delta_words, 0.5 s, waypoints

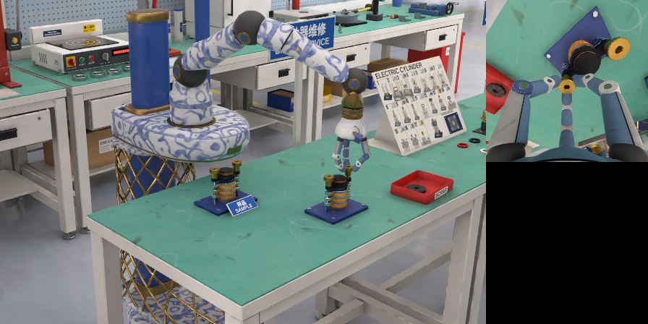R 311 719 1889, -1 100 0, -90 -1 43, 22, tips 0 -19 146, 16 10 146, -16 9 146. Base. Camera 848, 0 35 94, 100 -1 0

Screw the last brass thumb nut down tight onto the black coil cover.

R left 1 down 4 cw 18 close 15t500514494i484490491m518489490 B500500500
